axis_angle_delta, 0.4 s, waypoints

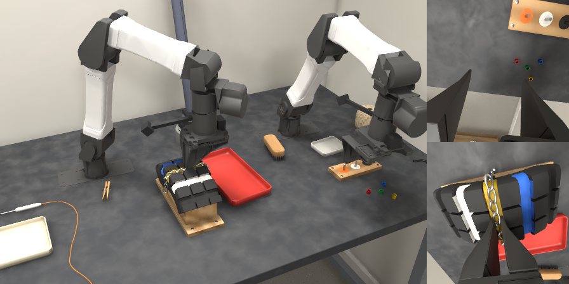R 274 -106 114, 1 -1 -100, -100 -6 -1, 9. L 397 294 123, -5 -3 -100, 1 100 -3, 75. Camera 1135 -380 757, -78 31 -54, 36 93 0

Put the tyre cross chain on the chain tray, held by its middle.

right position: -0.1 0.0 0.0; rotation: -0.60 0.67 0.43 0.2; gripper: 0.0
